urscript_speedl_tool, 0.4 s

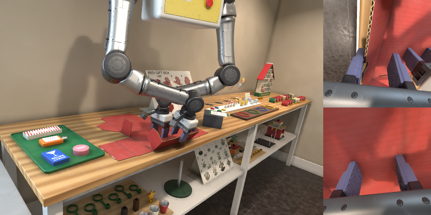R 35 406 1040, 0 100 0, -70 0 72, 60. L 115 362 919, -20 96 21, -67 -29 68, 42. Base. Camera 1281, 3 26 97, 99 -11 0

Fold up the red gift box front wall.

speedl(in_tool([0.000, 0.000, 0.000, 0.00, 0.00, 0.00]), a=5) # right
rq_move(92) # right
speedl(in_tool([-0.001, 0.046, 0.048, 0.55, 0.01, 0.01]), a=5) # left
rq_move(234) # left
set_base([0.000, 0.000, 0.000])
